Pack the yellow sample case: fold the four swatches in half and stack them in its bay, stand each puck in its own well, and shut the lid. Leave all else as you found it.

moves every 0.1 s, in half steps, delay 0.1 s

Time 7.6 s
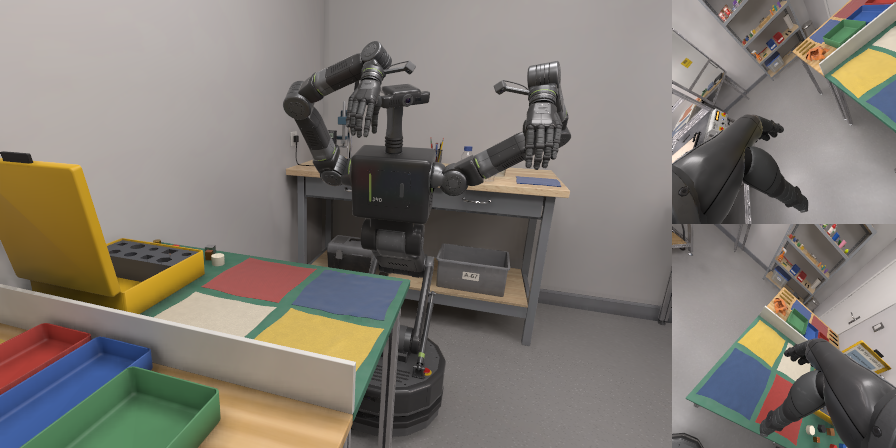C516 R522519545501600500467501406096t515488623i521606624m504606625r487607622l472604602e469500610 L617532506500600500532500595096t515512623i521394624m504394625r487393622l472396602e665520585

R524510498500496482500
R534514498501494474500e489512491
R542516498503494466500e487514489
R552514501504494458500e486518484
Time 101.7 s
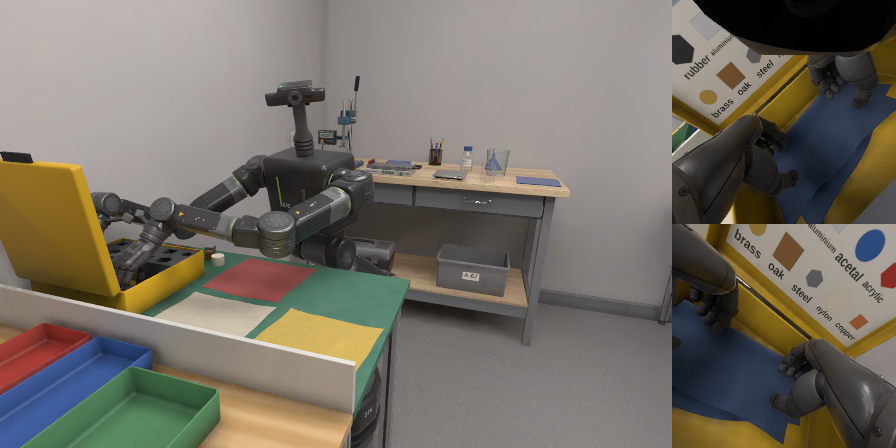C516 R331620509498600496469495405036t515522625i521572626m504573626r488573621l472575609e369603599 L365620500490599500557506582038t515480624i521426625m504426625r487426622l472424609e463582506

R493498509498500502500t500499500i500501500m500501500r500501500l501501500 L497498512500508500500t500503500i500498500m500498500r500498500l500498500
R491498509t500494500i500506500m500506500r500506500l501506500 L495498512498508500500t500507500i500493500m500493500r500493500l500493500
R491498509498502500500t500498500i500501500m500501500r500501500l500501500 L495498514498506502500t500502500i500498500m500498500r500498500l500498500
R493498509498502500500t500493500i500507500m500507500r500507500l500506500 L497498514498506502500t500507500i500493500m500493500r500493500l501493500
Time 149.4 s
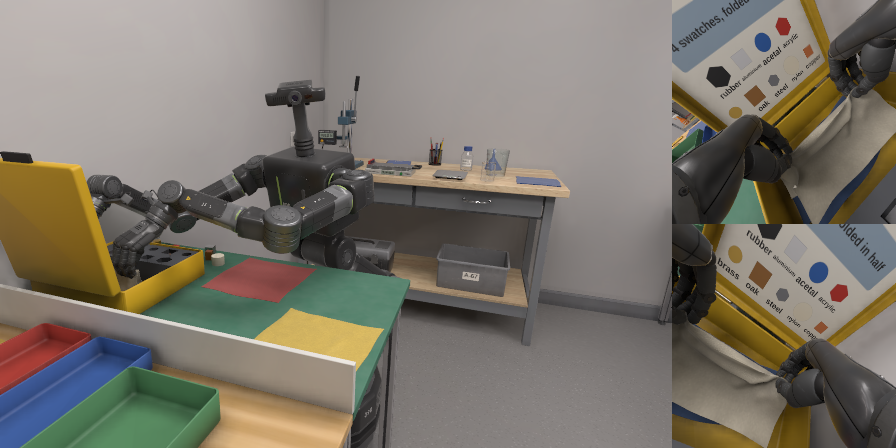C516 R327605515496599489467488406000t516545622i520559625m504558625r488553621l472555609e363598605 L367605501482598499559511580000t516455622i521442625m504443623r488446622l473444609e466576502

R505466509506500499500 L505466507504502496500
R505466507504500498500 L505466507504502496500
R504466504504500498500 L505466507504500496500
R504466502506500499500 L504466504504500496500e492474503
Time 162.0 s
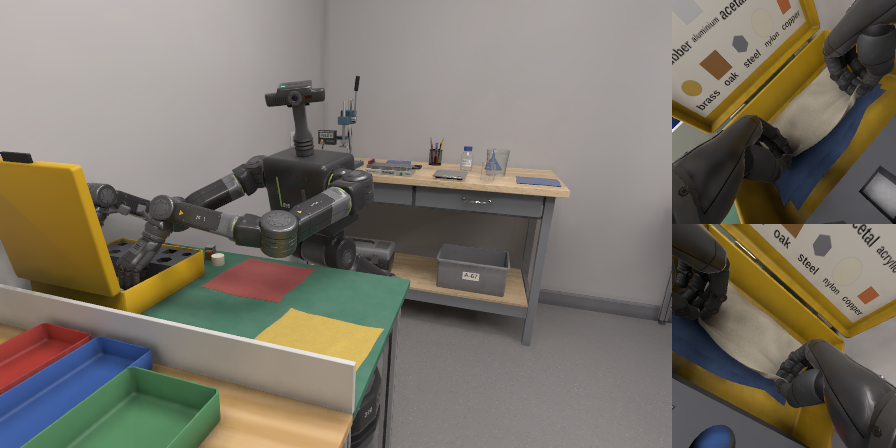C516 R331619523507598519468520407000t516545622i520559625m504558625r488553621l472555609e364596602 L368620506495599516561490579000t516455622i521442625m504443623r488446622l473444609e464581505

Lt501490496i499510497
Lt501492497i499509497
Lt501494497i499508497m500500501
Lt500500499i500505499m500499501r500498500l500498500
Lt500510502i500499500m500497502r500494500l500494500
Lt500512502i500497500m500496501r500493500l500493500
L502496500t500512503i500495500m500497501
Lt500506501i500497500
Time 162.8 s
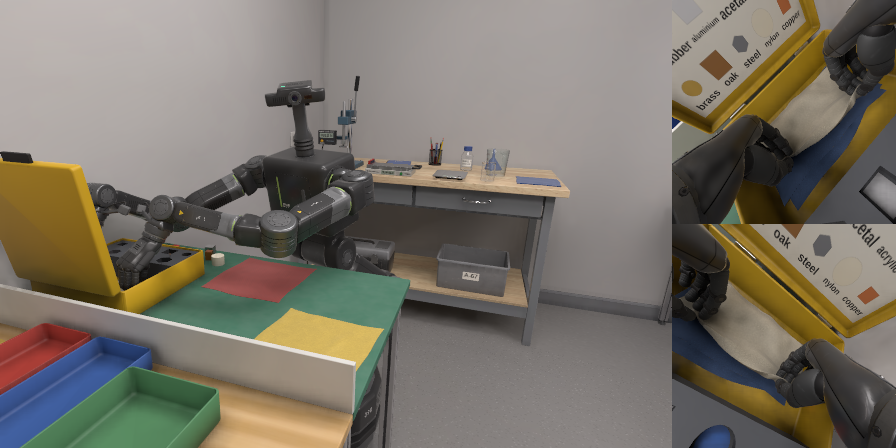C516 R331619523507598519468520407000t516545622i520559625m504558625r488553621l472555609e364596602 L368620506495599516561490579009t515464624i521441625m504440625r488440622l472438609e464581505

Lt500504500i500497500m500498500r500497500l500497500
L504496500t500502500m500498500
hold
hold
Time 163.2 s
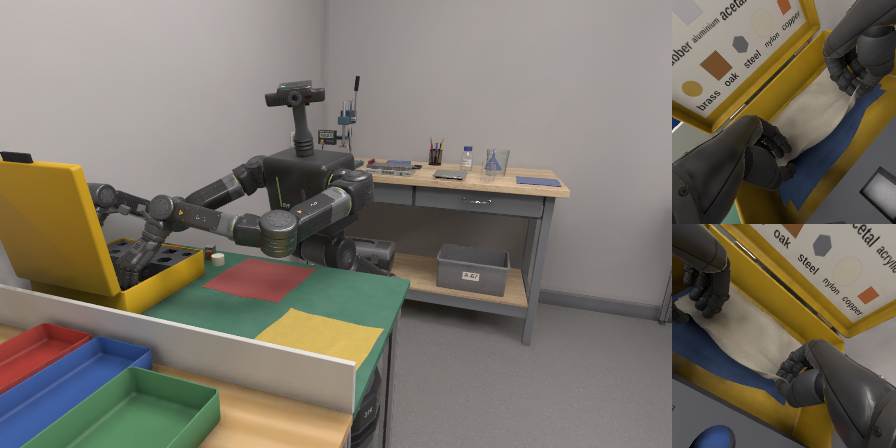C516 R331619523507598519468520407000t516545622i520559625m504558625r488553621l472555609e364596602 L368620506495599516561490579017t515469624i521438625m504438625r487437622l472434609e464581504

Lt500502500i500497500m500497500r500498500l500498500
hold
Lr500498500
R502496500
L502494500
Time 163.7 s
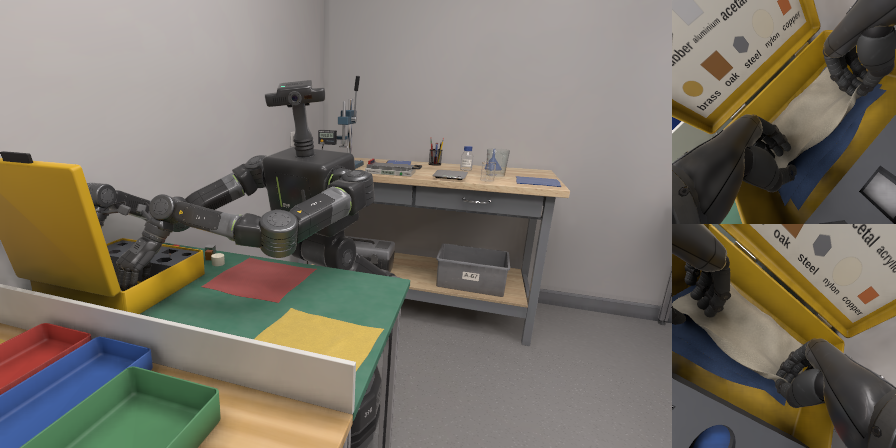C516 R331619523507598519468520407000t516545622i520559625m504558625r488553621l472555609e364596602 L368620506495599516561490579022t515471624i521435625m504435625r487434622l472432609e464581504

L502488500
L502482502
L504476504e498484498
L505472507e498482498
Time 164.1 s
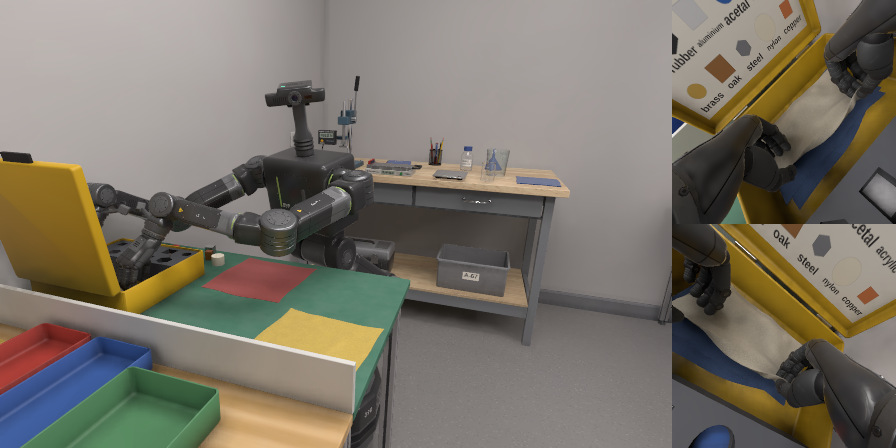C516 R331619523507598519468520407000t516545622i520559625m504558625r488553621l472555609e364596602 L368617506495599516561490579022t515471624i521435625m504434625r487434622l472432609e464579504

L505470507e498484498
L506468505e496484500
L504464504
L502460502
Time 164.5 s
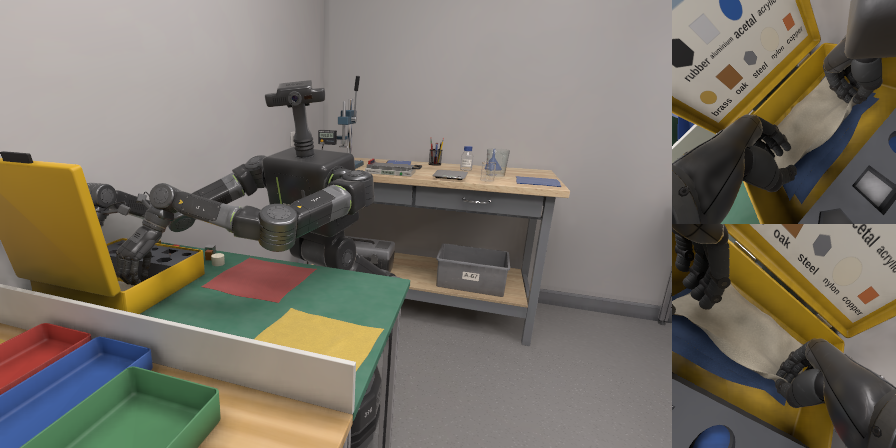C516 R331619523507598519468520407000t516545622i520559625m504558625r488553621l472555609e364596602 L369611507495599516561490579022t515471624i521435625m504434625r487434622l472432609e464575504

L502462500
L502464498
L502468496
L502476496
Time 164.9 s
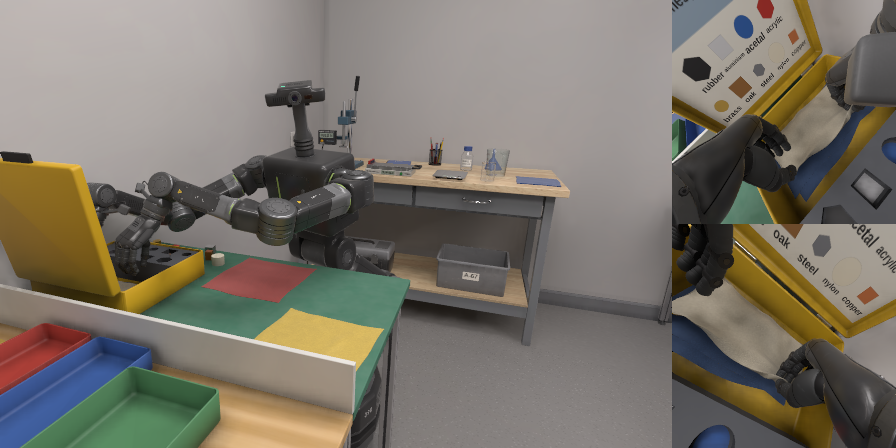C516 R331619523507598519468520407000t516545622i520559625m504558625r488553621l472555609e364596602 L369604507495599516561490579022t515471624i521435625m504434625r487434622l472432609e463572504

hold
hold
hold
L502504502496500502500t500502500i500499500m500499500r500499500l500498500
L500510502492502501500t500503500i500497500m500497500r500497500l500497500
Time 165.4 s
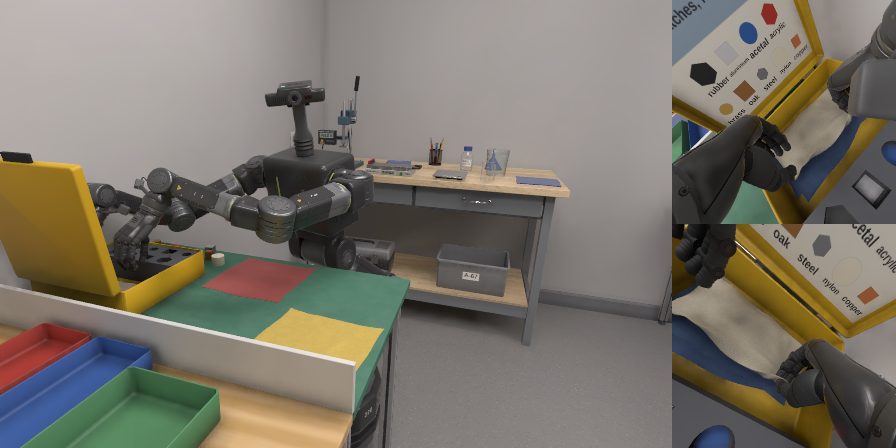C516 R331619523507598519468520407000t516545622i520559625m504558625r488553621l472555609e364596602 L369603506495599516561490579022t515472624i521435625m504434625r487434622l472432609e463571504

L500516502490502501500
L500520500490502503500t500502500l500498500
L500522500488502503500t500502500i500498500m500498500r500498500l500498500
L500522500488502503500t500503500i500498500m500498500r500498500l500497500
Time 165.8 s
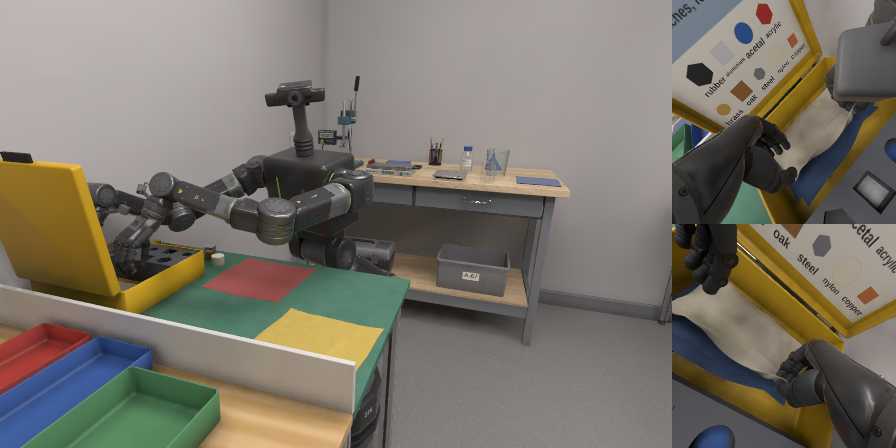C516 R331619523507598519468520407000t516545622i520559625m504558625r488553621l472555609e364596602 L368607506494600508562497578028t515475624i521431625m504431625r487431622l472429609e463574504

L498524502490500501500i500498500m500498500r500498500
L500526502492500501500t500502500i500498500m500498500r500498500l500498500
L500526500492500501500
L502526498
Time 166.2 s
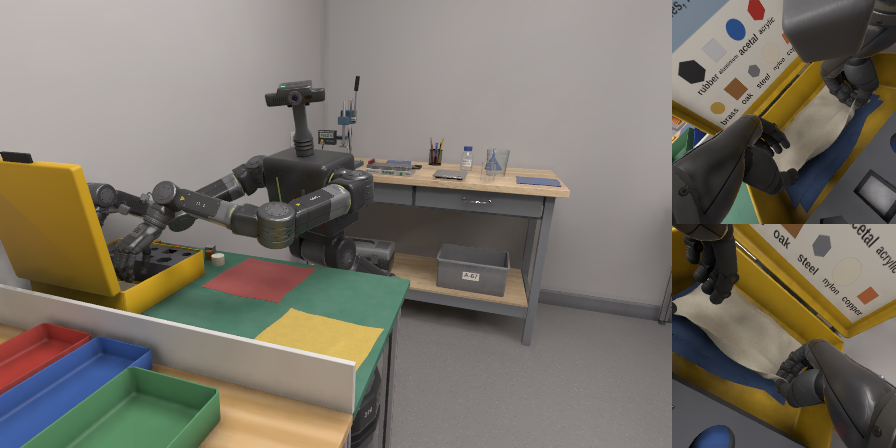C516 R331619523507598519468520407000t516545622i520559625m504558625r488553621l472555609e364596602 L367612506494600502563503578033t515477624i521429625m504429625r487429622l472427609e463576505

L502524498
L502526498
L502524498e502508502
L502520500e500504502
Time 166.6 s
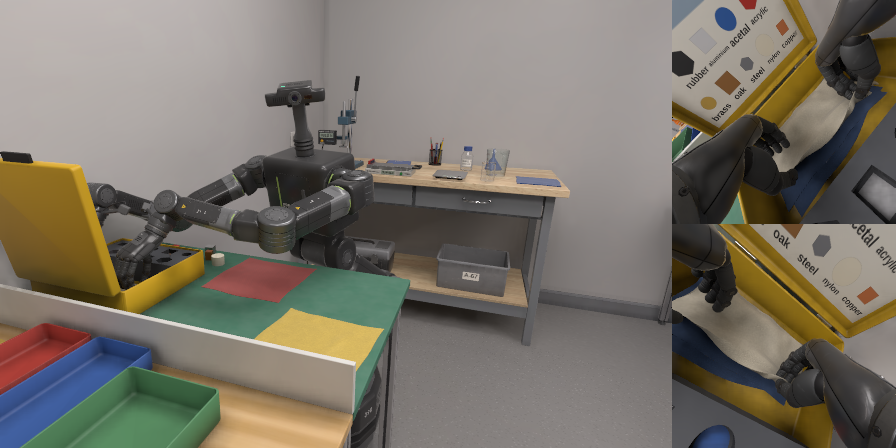C516 R331619523507598519468520407000t516545622i520559625m504558625r488553621l472555609e364596602 L367618506493600501562504578034t515477624i521429625m504429625r487428622l472426609e463579505

L502516500
L504516500
L502508500
hold
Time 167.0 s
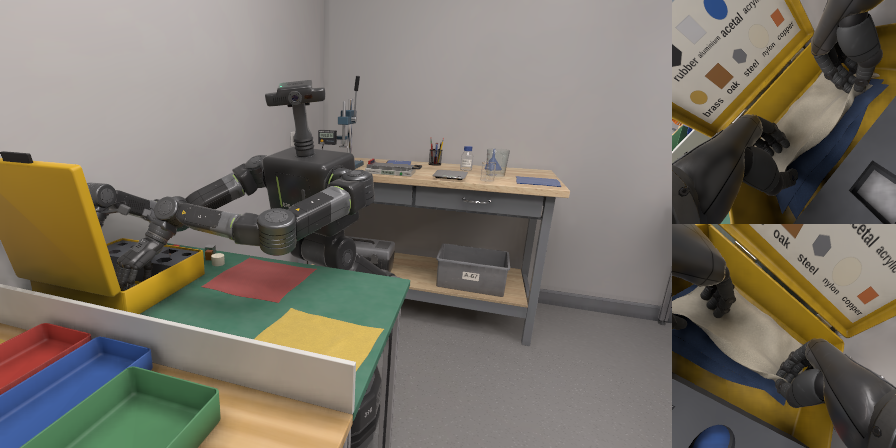C516 R331619523507598519468520407000t516545622i520559625m504558625r488553621l472555609e364596602 L367622506493600501563504578034t515477624i521429625m504429625r487428622l472426609e463580505

hold
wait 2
L502496498t500497500i500504500m500504500r500504500l500504500
L502494498t501495500i500502500m500501500r500506500l500506500
L502492498t500498500m500502500r500502500l500502500
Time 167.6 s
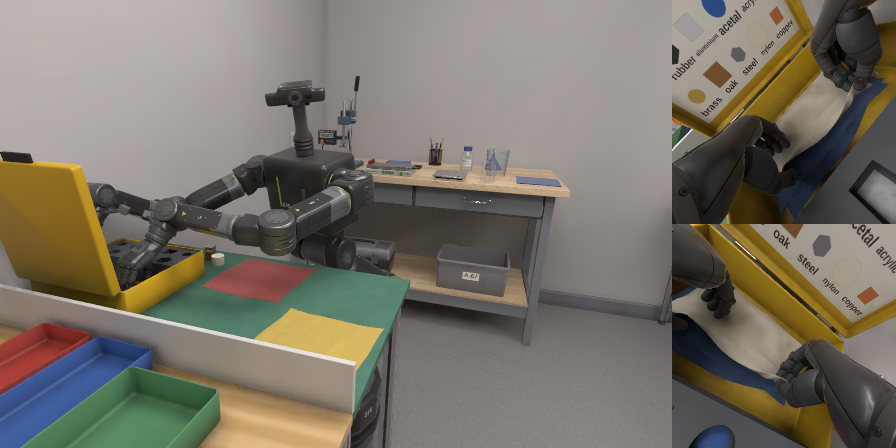C516 R331619523507598519468520407000t516545622i520559625m504558625r488553621l472555609e364596602 L367622505493600501563504578029t515475624i521431625m504431625r487431622l472430609e463580505

L502494498t500494500i500505500m500506500r500505500l500505500
L500494496t500490500i500511500m500512500r500506500l500505500
Lt500496500i500505500m500503500r500504500l500504500
Lt501491498i499505499m500502499r500505500l501505500
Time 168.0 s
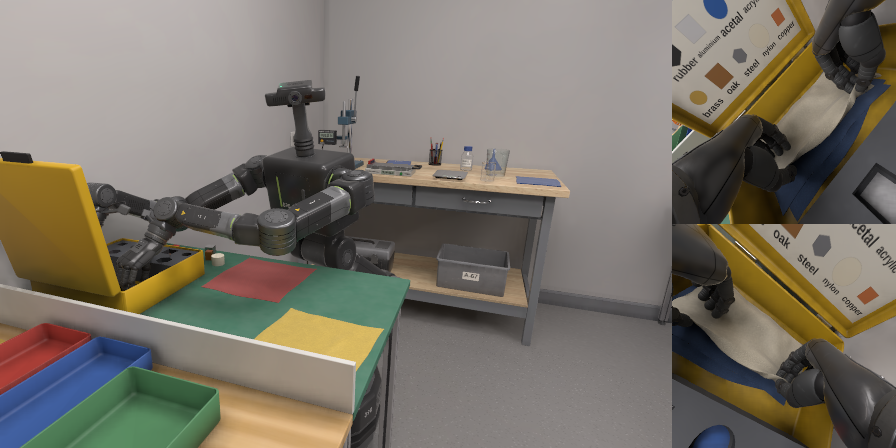C516 R331619523507598519468520407000t516545622i520559625m504558625r488553621l472555609e364596602 L367621505493600501562504578015t515468624i521438626m504438626r487437622l472434609e463580505

L502498500t500499500i500502500m500503500l501502500
Lt500497500i500504500r500506500l500505500
Li500504500m500505500r500506500l500505500
Lt500497500i500505500m500506500r500506500
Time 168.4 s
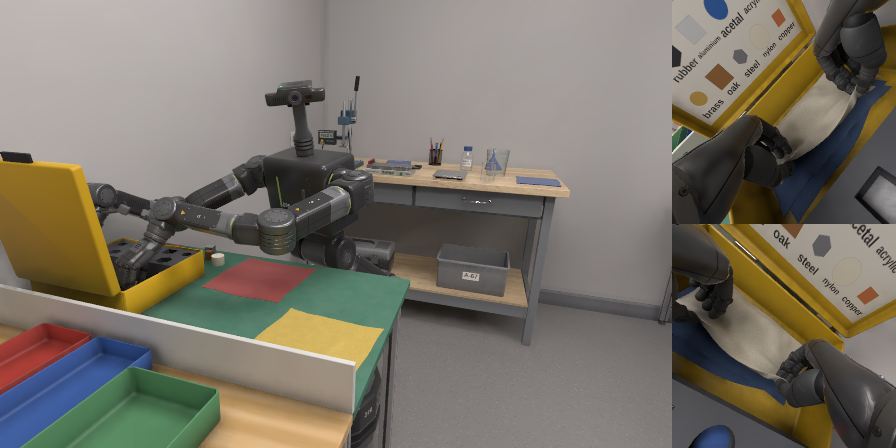C516 R331619523507598519468520407000t516545622i520559625m504558625r488553621l472555609e364596602 L366621505493600501563504578008t515465624i521441625m504441626r487442622l472439609e463580505

Lt500497500i500504500m500505500r500506500l500505500
Lt500496500i500505500m500505500r500506500l500505500
Li500505500m500506500r500506499l500505500
Lt499496500i500505500m500506500r500505499l500505500
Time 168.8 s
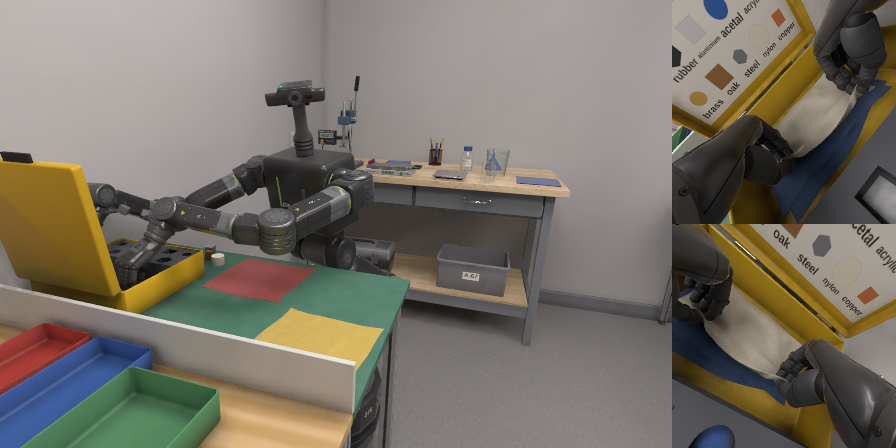C516 R331619523507598519468520407000t516545622i520559625m504558625r488553621l472555609e364596602 L366621505493600501563504578000t516462624i521446626m504447626r487449622l472445609e463580505

Lt500495500i500506499m501506499l500505500
Lt500493500i500506498
Lt500491497i499506498m501505498
Lt501483493i499510496m500508496
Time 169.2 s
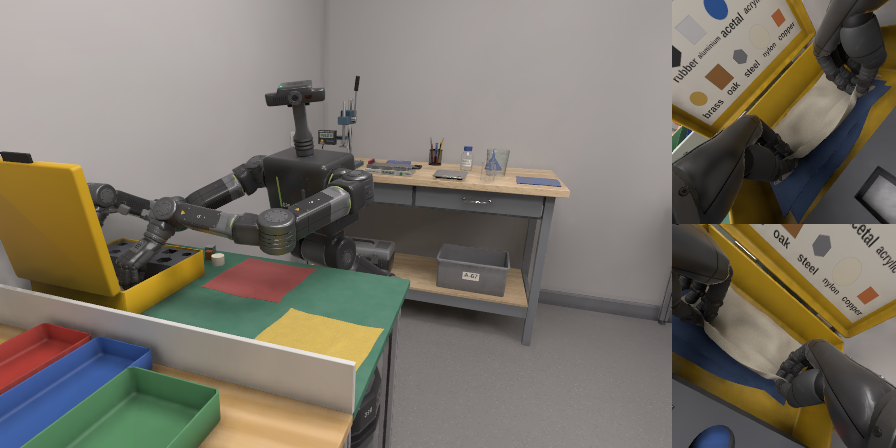C516 R331619523507598519468520407000t516545622i520559625m504558625r488553621l472555609e364596602 L366621505493600501563504578000t515463626i522448626m504449627r487453621l472451609e463580505

Lt502475490i498514495m501510495
Lt502475490i498514494
hold
Lm500508496
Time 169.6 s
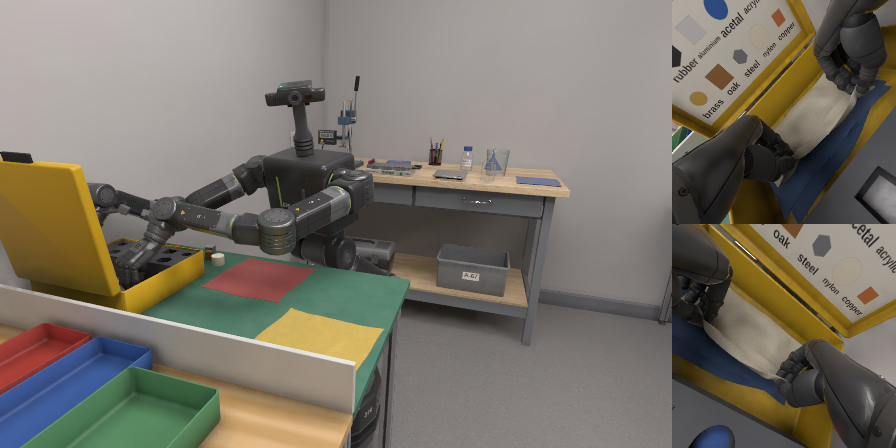C516 R331619523507598519468520407000t516545622i520559625m504558625r488553621l472555609e364596602 L366621505493600501563504578000t515461625i520448626m505451626r487453621l472451609e463580505

hold
hold
L501496494498500502500
L499492490496500504500
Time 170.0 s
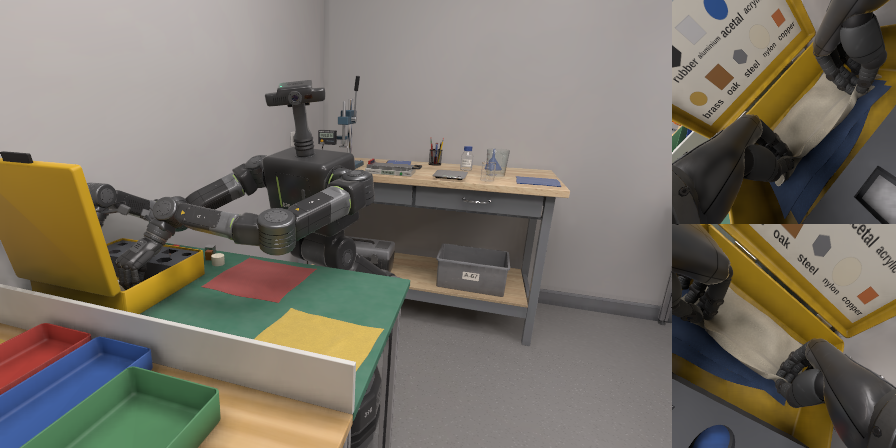C516 R331619523507598519468520407000t516545622i520559625m504558625r488553621l472555609e364596602 L366621505493600501563504578000t515461625i518447626m504452626r487453621l472451609e463580505

L496492483493500505500
L496492481493500505500
L494494479493500505500
L494494477493500505500
